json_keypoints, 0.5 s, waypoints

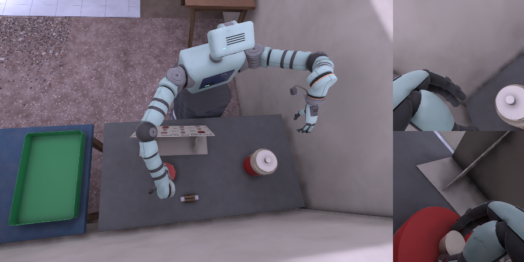R 448 -433 58, 0 0 -100, -96 29 0, 33, tips 13 16 105, 20 62 105, 5 62 105. L 518 160 471, 0 0 -100, -98 17 0, 39, tips 13 -13 104, 20 -65 106, 5 -65 105. Base. Camera 590 -414 1172, -26 21 -94, 38 92 10
{"right": {"points": [448.3, -433.6, 178.5, 473.2, -441.0, 58.4, 422.7, -425.9, 58.5], "thumb": [12.9, 16.3, 104.6], "index": [19.6, 61.6, 105.1], "middle": [5.2, 61.5, 104.9]}, "left": {"points": [517.9, 159.4, 591.0, 489.3, 165.0, 470.9, 547.3, 154.8, 471.0], "thumb": [12.6, -13.2, 104.0], "index": [20.2, -64.6, 105.5], "middle": [5.2, -64.8, 105.0]}, "base": [0.0, 0.0, 0.000]}

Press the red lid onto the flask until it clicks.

{"right": {"points": [447.9, -433.6, 178.5, 463.2, -438.1, 58.5, 432.6, -428.9, 58.5], "thumb": [13.8, 32.4, 101.3], "index": [19.3, 52.7, 104.4], "middle": [5.2, 53.2, 103.2]}, "left": {"points": [517.9, 159.3, 591.0, 489.4, 164.8, 470.9, 547.1, 154.6, 471.1], "thumb": [13.1, -12.6, 104.1], "index": [20.3, -65.3, 105.3], "middle": [5.2, -64.6, 104.9]}, "base": [0.0, -0.1, 0.000]}
